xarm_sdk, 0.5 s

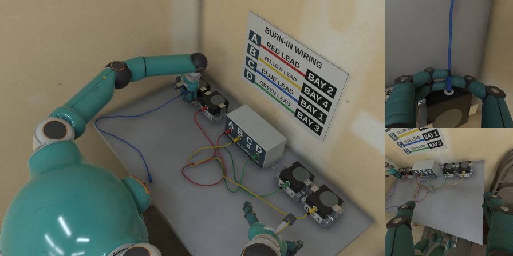R 357 -314 302, 63 38 -68, 25 -93 -28, 126, tips 0 -75 146, 12 74 147, -12 74 147. L 610 418 49, -3 37 -93, 3 93 37, 4, tips 0 12 128, 12 -9 130, -12 -10 130. Base. Camera -62 -570 1148, 40 55 -74, 81 -59 0
right.set_servo_cartesian([357.4, -313.8, 301.6, -157.3, -42.8, -0.5])
right.set_gripper_position(850)
right.move_thumb(0.0, -75.0, 145.6)
right.move_index(11.5, 73.8, 146.7)
right.move_middle(-11.5, 73.8, 146.7)
left.set_servo_cartesian([610.1, 418.0, 48.8, 158.2, -2.0, 178.7])
left.set_gripper_position(28)
left.move_thumb(0.0, 11.6, 127.8)
left.move_index(11.5, -9.1, 129.7)
left.move_middle(-11.5, -10.4, 129.9)
base.move(0.0, 0.0, 0.0)

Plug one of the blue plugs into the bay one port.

right.set_servo_cartesian([358.5, -313.8, 301.2, -157.3, -42.7, -0.5])
right.move_thumb(0.0, -74.9, 145.6)
right.move_index(11.5, 73.6, 146.8)
right.move_middle(-11.5, 73.6, 146.8)
left.set_servo_cartesian([626.6, 415.0, 50.2, 158.2, -1.7, 178.7])
left.set_gripper_position(0)
left.move_thumb(0.0, 0.0, 120.6)
left.move_index(11.5, 1.1, 124.1)
left.move_middle(-11.5, -0.6, 124.9)
base.move(-0.1, 0.0, 0.0)
